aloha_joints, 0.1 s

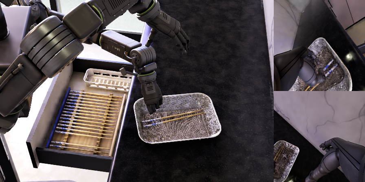R joints 147 16 -121 96 -73 71 -102, 509 -34 659, -1 0 -100, 98 -17 -1, 81, tips 13 -10 103, 18 89 104, 3 90 105, -11 90 102, -24 88 86. L joints 39 35 -51 102 -117 70 145, 487 86 269, 11 11 -99, -17 98 9, 5, tips 15 -27 91, 15 -52 92, 5 -37 62, -9 -34 55, -18 -33 50. Torso joints 787. Base. Camera 371 -892 1362, 5 70 -71, 100 -6 1
[0.685, 0.605, -0.886, 1.773, -2.044, 1.221, 2.528, 0.06, 0.015, -0.027, 0.091, 0.015, -0.052, 0.092, 0.005, -0.037, 0.062, -0.009, -0.034, 0.055, -0.018, -0.033, 0.050, 2.573, 0.284, -2.104, 1.671, -1.267, 1.236, -1.772, 1.00, 0.013, -0.010, 0.103, 0.018, 0.089, 0.104, 0.003, 0.090, 0.105, -0.011, 0.090, 0.102, -0.024, 0.088, 0.086, 0.787, 0.000, 0.000, 0.000]

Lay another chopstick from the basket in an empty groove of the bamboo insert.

[0.782, 0.481, -0.928, 1.509, -2.087, 1.166, 2.465, 0.06, 0.015, -0.028, 0.091, 0.015, -0.052, 0.091, 0.005, -0.036, 0.062, -0.009, -0.034, 0.055, -0.018, -0.033, 0.049, 2.573, 0.285, -2.105, 1.674, -1.268, 1.234, -1.769, 1.00, 0.013, -0.010, 0.103, 0.018, 0.089, 0.104, 0.003, 0.090, 0.105, -0.011, 0.090, 0.102, -0.024, 0.088, 0.086, 0.788, 0.000, 0.000, 0.000]
